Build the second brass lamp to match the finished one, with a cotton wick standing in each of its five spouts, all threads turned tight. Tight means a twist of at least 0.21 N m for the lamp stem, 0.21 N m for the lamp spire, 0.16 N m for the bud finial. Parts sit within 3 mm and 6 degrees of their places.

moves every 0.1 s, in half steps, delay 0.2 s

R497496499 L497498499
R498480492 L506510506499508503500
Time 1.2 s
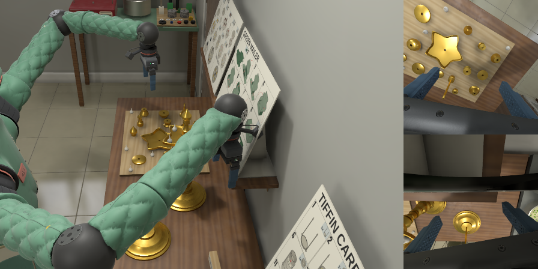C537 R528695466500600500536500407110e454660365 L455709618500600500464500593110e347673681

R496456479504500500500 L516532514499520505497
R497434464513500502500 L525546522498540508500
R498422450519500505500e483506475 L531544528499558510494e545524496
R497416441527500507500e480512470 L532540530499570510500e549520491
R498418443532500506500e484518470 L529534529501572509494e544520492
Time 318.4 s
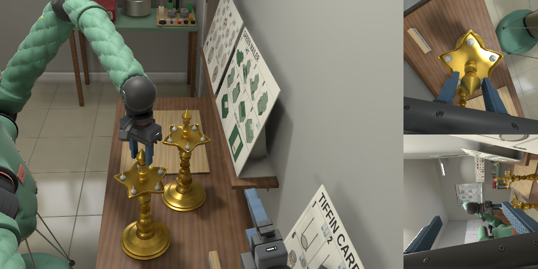C537 R533638377479493598514599510110e432698331 L470685464500600500406500535042e394607565

L496498500499402498500e461476432
L498496504500440500500
L498496504500480500500
hold
L497498502500500500460
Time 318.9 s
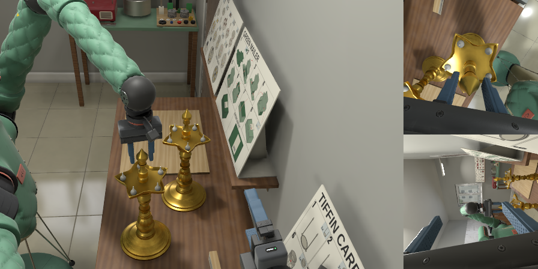C537 R533638377479493598514598510110e432698331 L469684463500600500405500468042e383600554

L496498500502500499460
L496496500502500499460
L496496500500500500467
hold
hold
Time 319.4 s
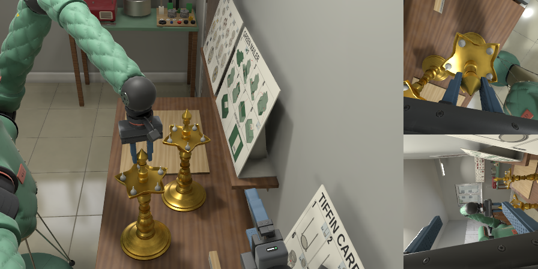C537 R533638377479493598514599510110e432698331 L469685464500600500405500468032e383600554

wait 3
L496496500499544498500e542524514
L497496499500588500500e566540539
L498496501500604500500
L497496499498604501500e577554545
L497496499498604501500
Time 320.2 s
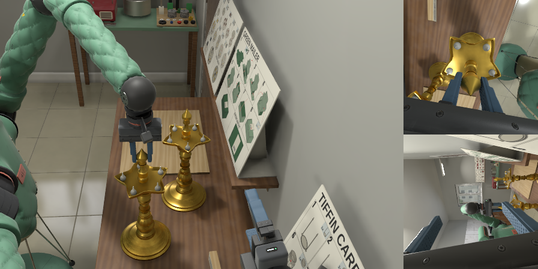C537 R533638377479493598514599510110e432698331 L469685464500600501400500499032e388603559

L497496499500606500500e572560533
L497496499498606501500e570562530
L497496499498606501500
L497496499501604502500e567566518
L498496501500606500500
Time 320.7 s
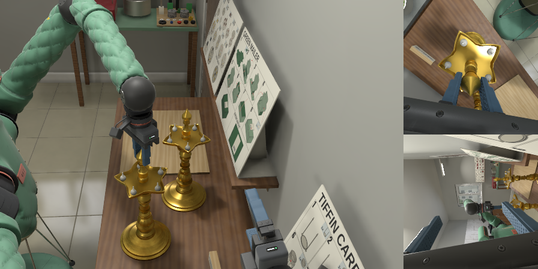C537 R533638377479493598514599510110e432698331 L469685464501600500443500582032e403615573

L497496499500604500500e558564511
L497496499501602502500
L497496499500606500500e553564503
L497496499500604500500
L497496499500606500500e548564499
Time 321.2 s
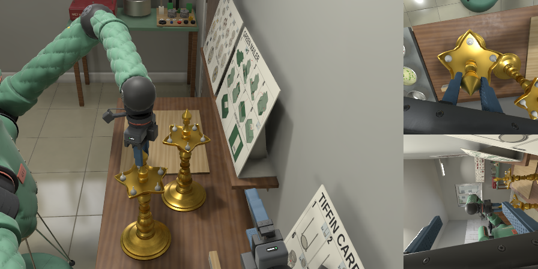C537 R533638377479493598514599510110e432698331 L469685464500600500535500594032e417630580

L497496499500604500500
L497496499500606500500e544562492
L497496499500606500500
L497496499500606500500e539558490
L497496499500606500500
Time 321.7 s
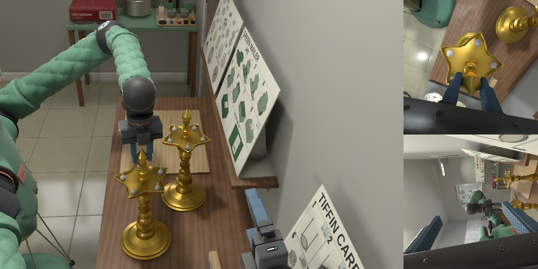C537 R533638377479493598514599510110e432698331 L469685464500600501597500524032e427644582

L497496499498606501500e534556486
L497496499498606501500
L497496499500608500500e530556484
L497496499500604500500
L497496499500604500500e526550482
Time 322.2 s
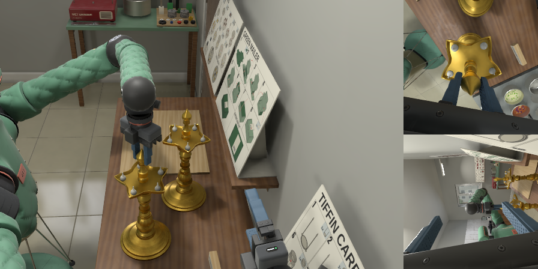C537 R533638377479493598514599510110e432698330 L469685464500600500574500433032e435658582

L497496499500606500500
L496496500500604500500e522546479
L496496500500596500500e513524483
L496496500500564500500e501498490
L496496500500528500500e495484491
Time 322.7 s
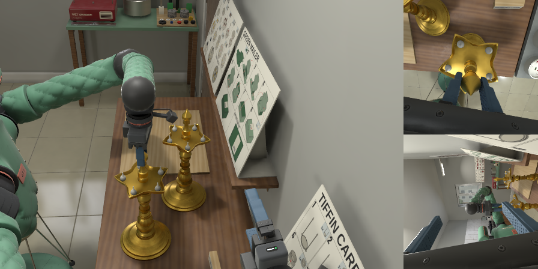C537 R533638377479493598514599510110e432698330 L469685464501600500479500402032e440670580

hold
L498496501500504500500
hold
hold
L497496499500500500510
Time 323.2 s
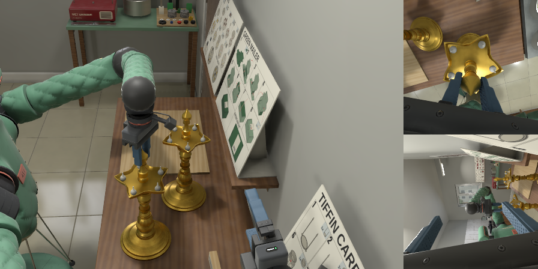C537 R533638377479493598514599510110e432698330 L469685464500600500458500409032e439667581

hold
hold
hold
L497498502500496500500
L497498502500460500500e496488493
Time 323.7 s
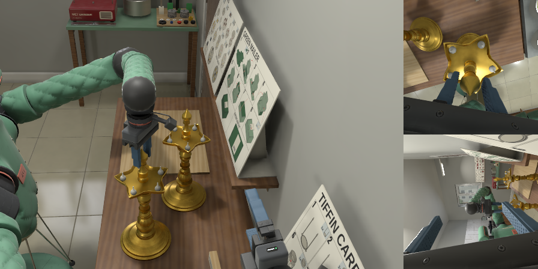C537 R533638377479493598514599510110e432698331 L470685463500600500458500409042e439667581

L497496502500418500500
L495494503500398500500e485462495
L497496502499398498500
L497496502499434498500
L498498501500472500500
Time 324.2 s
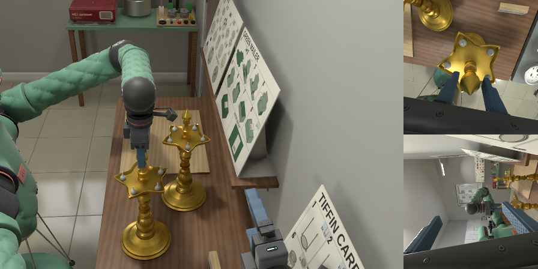C537 R533638377479493598514598510110e432698330 L469684463500600500525500403042e435659582

hold
L497498502500502500460
L497496502500502500460
L497496502500500500464
hold
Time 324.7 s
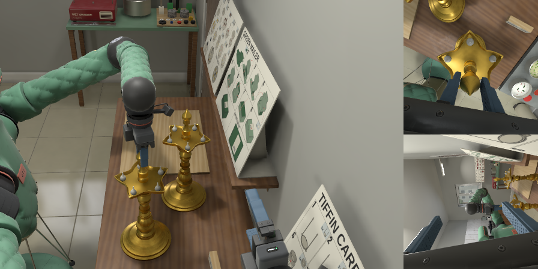C537 R533638377479493598514599510110e432698331 L469685464500600500536500407032e435658582

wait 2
L496496500500506500500
L496496500500514500500e504504488
L496496500500526500500e498492489
L496496500500532500500e494484490
L497496502500524500500
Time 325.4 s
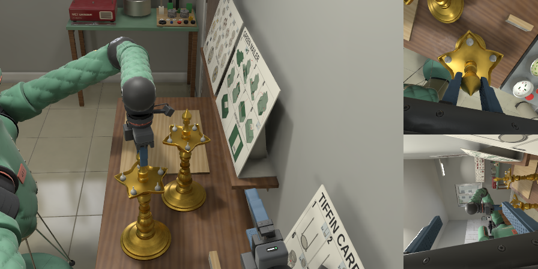C537 R533638377479493598514599510110e432698330 L469685464500600500530500405032e434656583

hold
hold
hold
L496496500500502500514
hold
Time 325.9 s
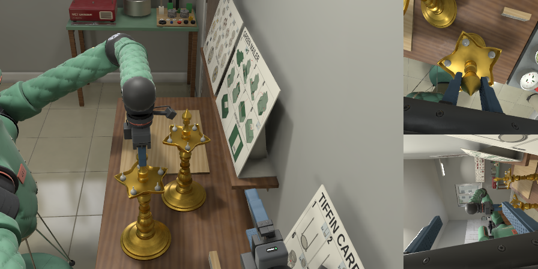C537 R533638377479493598514599510110e432698330 L469685464500600500518500402032e433655583

hold
hold
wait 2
L497468502500500500508e498490482
L497438502500500500518e492476475
L496420500e482458471
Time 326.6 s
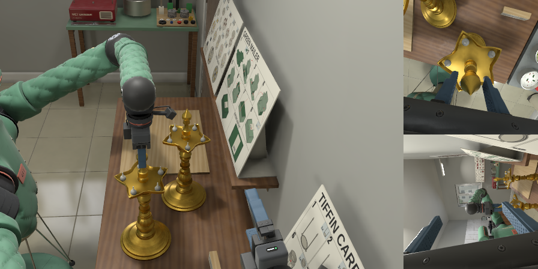C537 R533638377479493598514599510110e432698330 L469685464500600500517500401046e433655583

L496420500500500500511e468440470
L497412502e469440468
L497416502499500498507e480460468
L498426501e478462469
L499444503e473458467
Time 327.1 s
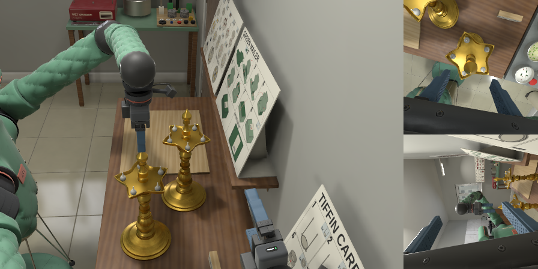C537 R533638377479493598514598510110e432698330 L469663464500600500517500401080e424639578

L497464502e482472474
hold
hold
hold
hold
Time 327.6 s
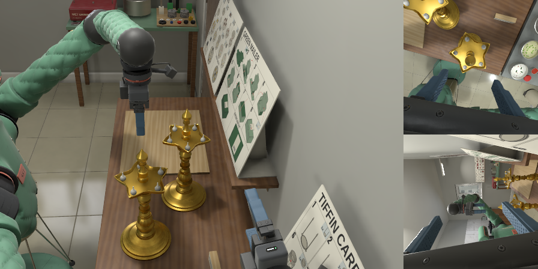C537 R533638377479493598514598510110e432698331 L469653463500600500517500401080e419632576

hold
hold
hold
L497496502
hold
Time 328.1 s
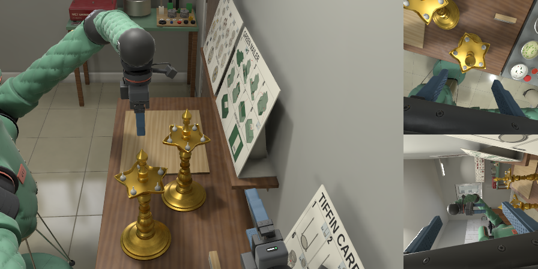C537 R533638377479493598514599510110e432698331 L469653464500600500517500401080e419632576

hold
hold
hold
hold
hold
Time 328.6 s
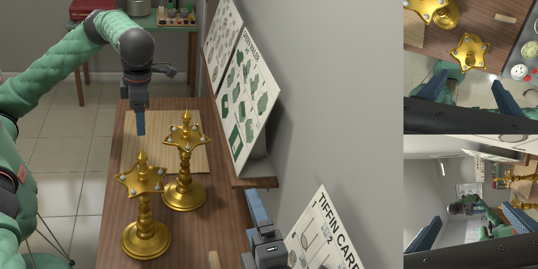C537 R533638377479493598514599510110e432698331 L469653464500600500517500401080e419632576

hold
hold
hold
hold
hold
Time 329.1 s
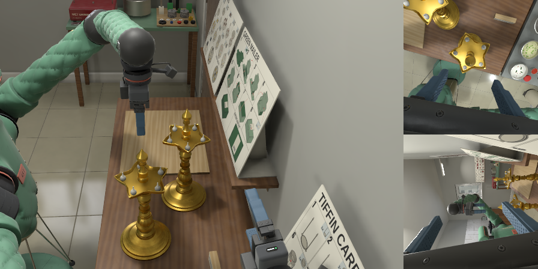C537 R533638377479493598514599510110e432698331 L469653464500600500517500401080e419632576

done
